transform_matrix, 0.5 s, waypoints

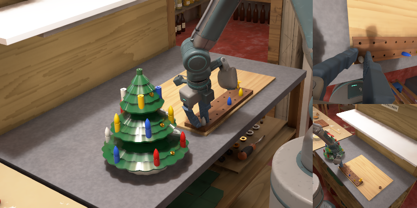R 422 77 39, 17 -26 -95, -4 -97 26, 20. Camera -447 891 690, 72 -53 -45, -61 -79 -6
matrix: 0.985 -0.044 0.167 0.422 0.001 -0.966 -0.260 0.077 0.173 0.257 -0.951 0.039; gripper: 0.020

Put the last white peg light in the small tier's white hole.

matrix: 0.985 -0.045 0.168 0.423 0.000 -0.966 -0.259 0.077 0.174 0.255 -0.951 0.042; gripper: 0.009
